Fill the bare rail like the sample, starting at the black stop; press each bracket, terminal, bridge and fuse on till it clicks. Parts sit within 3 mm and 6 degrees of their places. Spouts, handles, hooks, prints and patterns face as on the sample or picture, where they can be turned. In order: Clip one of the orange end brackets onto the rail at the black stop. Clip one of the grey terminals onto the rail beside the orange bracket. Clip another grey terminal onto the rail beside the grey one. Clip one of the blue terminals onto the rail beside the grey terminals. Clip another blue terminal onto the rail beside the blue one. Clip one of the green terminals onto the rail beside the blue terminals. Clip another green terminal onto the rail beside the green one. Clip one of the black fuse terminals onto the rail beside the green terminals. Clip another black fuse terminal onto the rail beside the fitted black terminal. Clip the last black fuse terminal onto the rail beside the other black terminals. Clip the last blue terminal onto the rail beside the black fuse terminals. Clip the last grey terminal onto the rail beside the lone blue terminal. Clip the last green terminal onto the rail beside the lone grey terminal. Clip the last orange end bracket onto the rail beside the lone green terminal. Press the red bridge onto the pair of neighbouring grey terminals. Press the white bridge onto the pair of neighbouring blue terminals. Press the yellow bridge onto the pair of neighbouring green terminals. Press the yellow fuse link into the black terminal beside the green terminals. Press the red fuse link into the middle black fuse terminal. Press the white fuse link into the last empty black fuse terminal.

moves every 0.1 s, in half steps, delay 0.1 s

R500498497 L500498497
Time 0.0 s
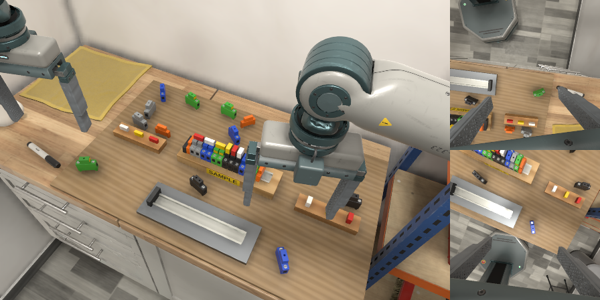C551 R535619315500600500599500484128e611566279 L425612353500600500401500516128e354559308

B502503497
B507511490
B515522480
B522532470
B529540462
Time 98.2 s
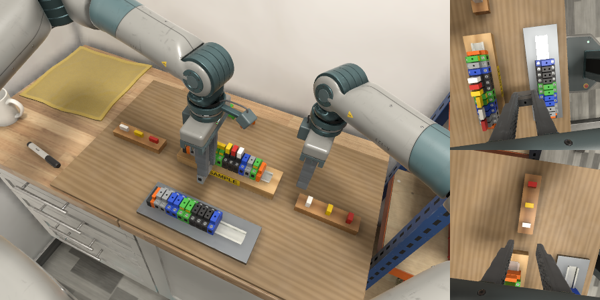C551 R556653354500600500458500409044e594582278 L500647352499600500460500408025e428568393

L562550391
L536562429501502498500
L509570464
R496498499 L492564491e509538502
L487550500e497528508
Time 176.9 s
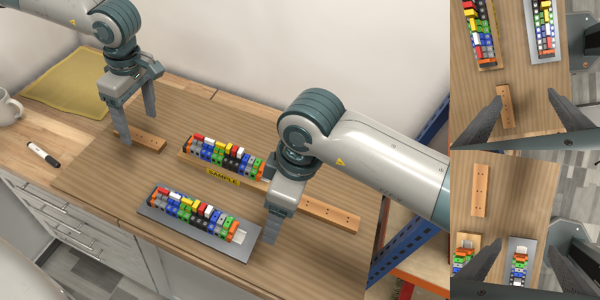C551 R536640320500600500458500409089e598577262 L457641378499600500458500409090e376565398

hold
hold
R498498499
hold
hold
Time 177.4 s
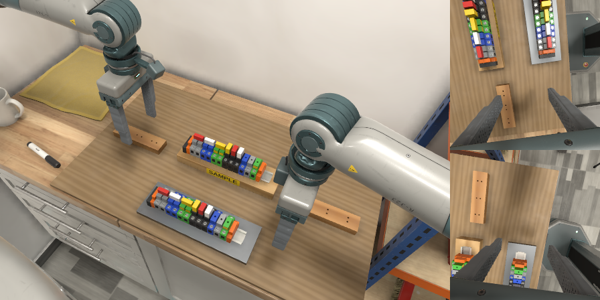C551 R539641318500600500458500409089e599578259 L457641378499600500458500409090e376565398

hold
hold
R496498499
hold
hold
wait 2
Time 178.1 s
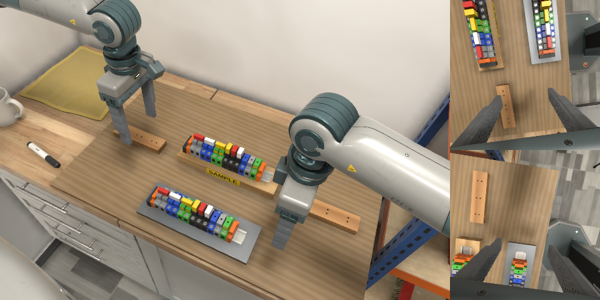C551 R539641318500600500458500409089e599578259 L457641378499600500458500409090e376565398

hold
hold
hold
hold
hold
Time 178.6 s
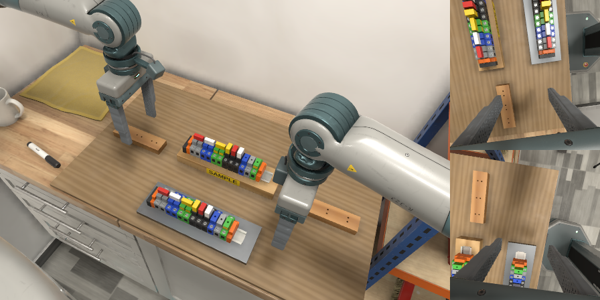C551 R539641318500600500458500409089e599578259 L457641378499600500458500409090e376565398

done
